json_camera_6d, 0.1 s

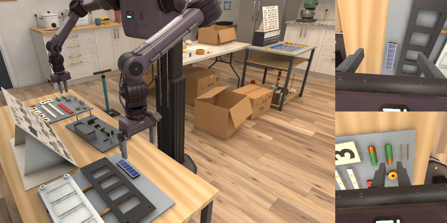R -682 -136 1494, 1 89 45, 71 -33 63, 22. L -98 122 778, 1 89 45, -71 33 -63, 110. Base. Camera 618, -1 -89 -46
{"right": {"position": [-0.682, -0.136, 1.494], "rotation": [-0.707, -0.312, 0.634, 0.707, -0.326, 0.628], "gripper": 0.022}, "left": {"position": [-0.098, 0.122, 0.778], "rotation": [0.707, 0.315, -0.634, -0.707, 0.328, -0.626], "gripper": 0.110}, "base": [0.000, 0.000, 0.000]}

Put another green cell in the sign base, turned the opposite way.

{"right": {"position": [-0.694, -0.134, 1.501], "rotation": [-0.708, -0.316, 0.632, 0.706, -0.325, 0.629], "gripper": 0.022}, "left": {"position": [-0.098, 0.122, 0.778], "rotation": [0.707, 0.316, -0.633, -0.707, 0.327, -0.626], "gripper": 0.110}, "base": [0.000, 0.000, 0.000]}
